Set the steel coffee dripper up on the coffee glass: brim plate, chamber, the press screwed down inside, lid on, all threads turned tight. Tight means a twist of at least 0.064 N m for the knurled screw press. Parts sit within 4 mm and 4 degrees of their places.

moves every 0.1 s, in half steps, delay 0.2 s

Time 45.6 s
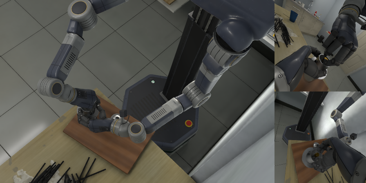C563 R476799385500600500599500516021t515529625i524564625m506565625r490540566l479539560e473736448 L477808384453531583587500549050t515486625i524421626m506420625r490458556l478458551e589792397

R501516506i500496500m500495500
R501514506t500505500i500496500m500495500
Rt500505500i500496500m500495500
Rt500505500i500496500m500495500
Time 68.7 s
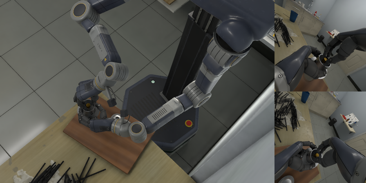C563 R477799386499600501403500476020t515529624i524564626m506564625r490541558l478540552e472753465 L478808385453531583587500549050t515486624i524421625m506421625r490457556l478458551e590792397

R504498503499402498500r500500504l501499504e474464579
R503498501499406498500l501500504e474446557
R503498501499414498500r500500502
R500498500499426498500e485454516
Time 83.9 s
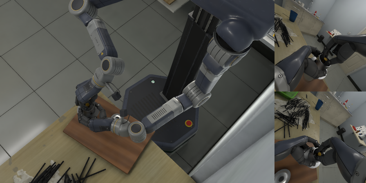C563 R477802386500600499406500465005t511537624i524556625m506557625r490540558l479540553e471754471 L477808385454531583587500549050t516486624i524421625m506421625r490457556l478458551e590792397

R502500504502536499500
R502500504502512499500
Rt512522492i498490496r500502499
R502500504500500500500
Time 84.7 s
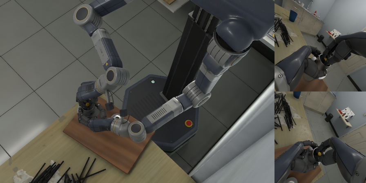C563 R477802387499600500400499498005t511537624i525556625m506557625r490543556l478541551e476757460 L477808385454531583587500549050t516486624i525421625m506421625r490457556l478458551e590792397

Rt499498500i499502500m500503500
R501494502t500497500i499503500m500504500
R503484501500496500500t500496499i500503499m500505500
R503476501500490500500t503495500i500504499m500506500r500498503l500500503
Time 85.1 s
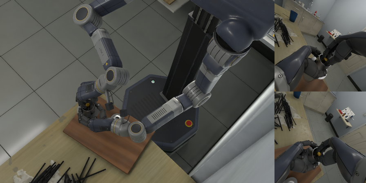C563 R477802387499600500400499498009t510535624i525559626m506559625r490542556l478541551e476756460 L477808385453531583587500549050t516486624i525421625m506421625r490457556l478458551e590792397

R503472501500480500500t504496500i499504500m500503500r500499506l500499503
R501472502500474500500i499502501r500499505l501498506e480482519
R501474502500470500500t502500500l500499503e478480524
R503476501500468500500r500500502l500500503e481484525
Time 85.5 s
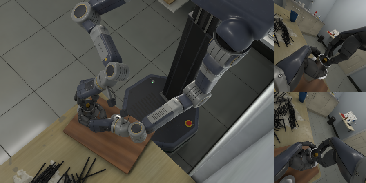C563 R477796387499600500401499485020t513530624i524564625m506564625r490541561l478540554e473754462 L477808385453531583587500549050t516486624i525421625m506421625r490457556l478458551e590792397

R503476501499470498500r500500502l500500502e484486526
R501478502500472500500r500500502
R501482502500478500500r500500502
R503490501500486500500r500500502l501500501
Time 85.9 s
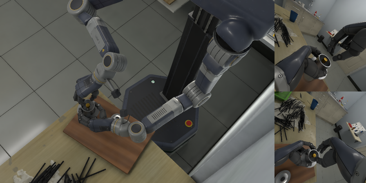C563 R477791387500600500406500465019t514530624i524564626m506564625r490540563l478540558e470751467 L477808385453531583587500549050t516486624i525421625m506421625r490457556l478458551e590792397

R502494499t501500501r500500502
R501498502500498500500r500500502l500500501
R501498502t501500500
hold
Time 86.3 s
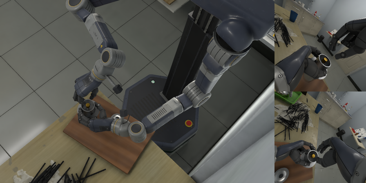C563 R477789387499600500410500456019t514530624i524564626m506564625r490540565l479540559e469749469 L477808385453531583587500549050t516486624i525421625m506421625r490457556l478458551e590792397

Rt500497500i500503500m500503500 Lt500483497i498509499m500507499
Rt500495500i500505500m500504500 Lt500494500i499503500m500503500
Lt500501500i500499500m500499500
Lt501502500i501498500m500498500
Lt501503500i501497500m500497500
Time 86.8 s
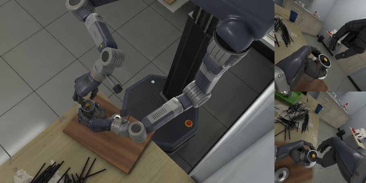C563 R477789387500600500410500456025t515527624i524567626m506567625r490540566l478540559e469749469 L477808385453531583587500549051t515487624i524421625m506420625r490457556l478458551e590792397

Lt500504500i500496500m500496500
Lt500511500i500489500m500489500r500500503l501502502
Lt500514500i499486500m500486500r500501504l501503503
Lt500511500r500502507l501502506
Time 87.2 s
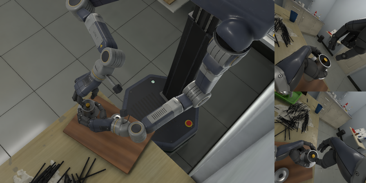C563 R477789387500600500410500456028t515525624i524569626m506568625r490540566l478540559e469749469 L477808385453531583587500549060t516491624i525416626m506416625r490457556l478458551e590792397

Lr500501504
L504498498r500499503l500500503
L511492486r500500502l500500502
L520484468497500499500t500499500r500500502l500500502
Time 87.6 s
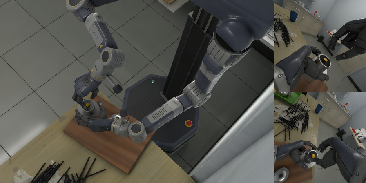C563 R477789387500600500410500456028t515525624i524569626m506568625r490540566l478540559e469749469 L477808385453531583587500549085t515504624i524404626m506404625r490459563l479461557e590792397

L530472452488500494500
R503498501 L537458444479500488500r500501501
R507486501496504500500 L539448443473500486500r500501501
R518478500492508502500 L537442444471500485500m501500500
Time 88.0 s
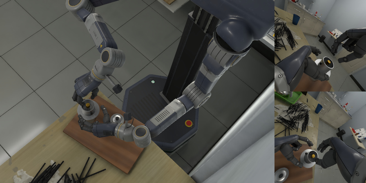C563 R477789387500600500410500456028t515525624i524569626m506568625r490540566l478540559e469749469 L483803375455540580587501549084t515503624i524404626m506404625r490459565l478461559e589792396

R545496501489510501500 L536438445470500484500
R570522497487514500500e522526472 L536438447470500484500
R581538497487516500500 L538440446470500484500
R582544496487514502500 L538440446470500484500
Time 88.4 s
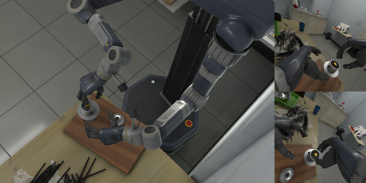C563 R484788386499600494408497462028t515525624i524569626m506568625r490540566l478540559e470751468 L491792363459560569587502550084t515503624i524404626m507404625r490460565l479461559e587791392

R581548497487514500500 L535438448470500484500
R572554498486516498500e543540475 L535438448470500484500
R555568500486516498500e539538490 L536440449470500484500
R536580500484516499500e536542505 L536440449470500484500
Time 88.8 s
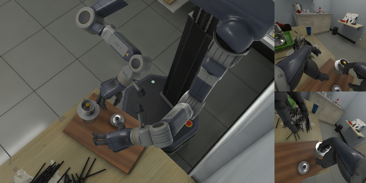C563 R501799384498599483404493474028t515525624i524569626m506568625r490540566l478540559e478760460 L499780350467579553587503550084t515503624i524404626m507404625r490460565l479461559e580788383

R517584503486514498500e528540517 L536440449471500485500
R506578504488512497500e521532521 L536442449472500484500
R502560504490508498500 L536442449470500484500
R500540504493506499500 L534442450470500484500
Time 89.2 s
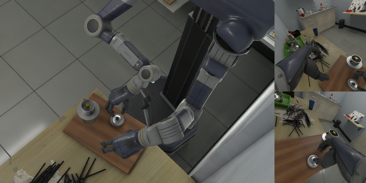C563 R508816384496596473401492486028t515525624i524569626m506568625r490540566l478540559e486769460 L507767337477592533587504550084t515503624i524404626m507404625r490460565l479461559e575782370

R500518504 L533444453472500484500
R501504502 L532450456473500486500
L524460466479500488500
L516472479487500491500
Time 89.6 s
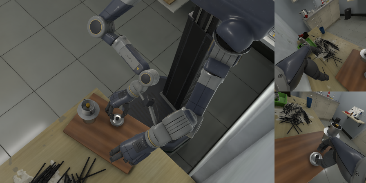C563 R508824384496595469401492490028t515525624i524569626m506568625r490540566l478540559e489772463 L515755325489599512587504549084t515503624i524404626m507404625r490460565l479461559e572773358

L507486492494500496500
L502496499
hold
hold
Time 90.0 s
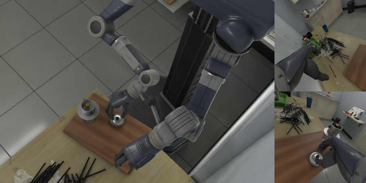C563 R508824384496595469401492490028t515525624i524569626m506568625r490540566l478540559e489772463 L518750320494600503587504549084t515503624i524404626m507404625r490460565l479461559e572768352

hold
hold
R499498503
L500498504
R499500503
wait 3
R502512504
R502524504
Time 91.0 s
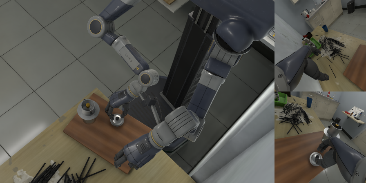C563 R508824384496595469401492490028t515525624i524569626m506568625r490540566l478540559e489772463 L518751320493600503587504549084t515503624i524404626m507404625r490460565l479461559e572768352

R500526504
R502522504
R499512503
R501502502e496496495
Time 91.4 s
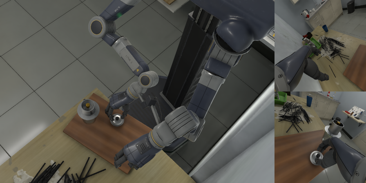C563 R508828384496595469401492490028t515525624i524569626m506568625r490540566l478540559e490774464 L518751320493600503587504549084t515503624i524404626m507404625r490460565l479461559e572768352

hold
hold
Rt500505500i500494500m500496500
Rm500495500
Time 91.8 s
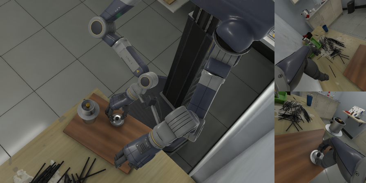C563 R508830384496595469401492490028t515525624i524569626m506568625r490540566l478540559e490774464 L518751320493600503587504549084t515503624i524404626m507404625r490460565l479461559e572768352

Rt500505500i500493500m500495500
Rt500504500i500493500m500495500
Rt500504500i500493500m500495500
Rt500504500i500493499m500495500
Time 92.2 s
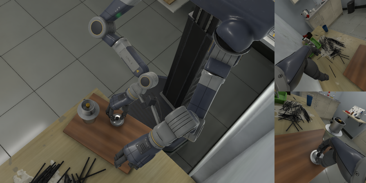C563 R508830384496595469401492490017t515530624i524562626m506563625r490540566l478540559e490774464 L518751320493600503587504549084t515503624i524404626m507404625r490460565l479461559e572768352

Rt500504500i500493499m500500499
Rt500502499i500497499m500498499
Rt500507498i499496499m500497499r500500498l501500499
Ri498496498m500497499r500500497l501500497
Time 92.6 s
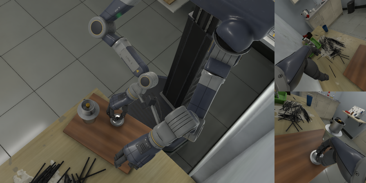C563 R508830384496595469401492490010t515533625i525556626m506560625r490540566l478540559e490774464 L518751320493600503587504549084t515503624i524404626m507404625r490460565l479461559e572768352

R499496503t501504499i499498499
R499482503t501505499r500500497
R501464502500502500500r500500497l500500498
R501442502500504500500l500500498
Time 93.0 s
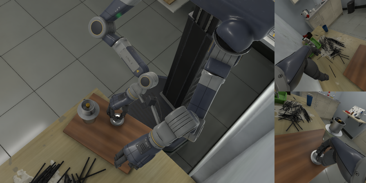C563 R508829384496595469401492490008t515534624i524555625m506559625r490540563l479540557e490773464 L518751320493600503587504549084t515503624i524404626m507404625r490460565l479461559e572768352

R501424502500504500500r500501497l500501498e488482484
R498410501500506500500i499497499m500497499l500501498e486474476
R496404502500508500500t500506498e489474472
R482408504500508500500m500496499r500501498l500501498e484474481
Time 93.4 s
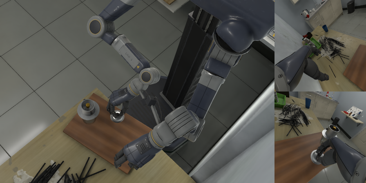C563 R508815384495595469401493493008t515534624i524555625m506559625r490541560l479540554e487770461 L518751320493600503587504549084t515503624i524404626m507404625r490460565l479461559e572768352

R461416506500508500500t501507498e476472492
R436432506500508500500m500496498r499501498l500501498e469472509
R419448508500508500500r499501498e465474524
R410456508500508500500e465476533
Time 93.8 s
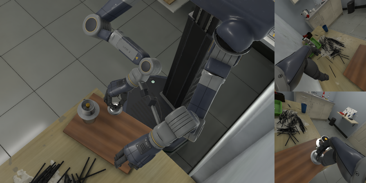C563 R503797384494595470400493498008t515534624i523555625m506559625r490542558l478541552e484765458 L518751320493600503587504549084t515503624i524404626m507404625r490460565l479461559e572768352

R413464509500508500500e469478533
R428488508499508503500e479488530
R447510506499508503500
R471524505
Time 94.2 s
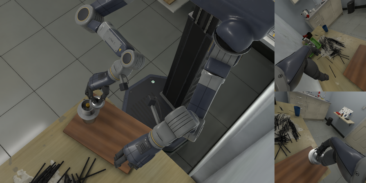C563 R484787386492595471400493504008t515534624i523555625m506559625r490542556l478542551e477760464 L518751320493600503587504549084t515503624i524404626m507404625r490460565l479461559e572768352

R493526503500502500500
R501518502500502500500
hold
hold
